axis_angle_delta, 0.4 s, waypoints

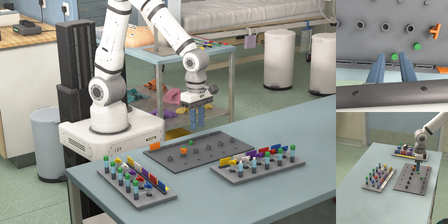R 452 104 950, 1 0 -100, 5 -100 0, 24. Base. Camera 1713 -1031 1604, -74 59 -34, 63 77 -3

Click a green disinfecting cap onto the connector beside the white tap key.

position: -2.9 -0.4 -4.6; rotation: 0.11 0.60 -0.79 0.9
base: 0.0 0.0 0.0
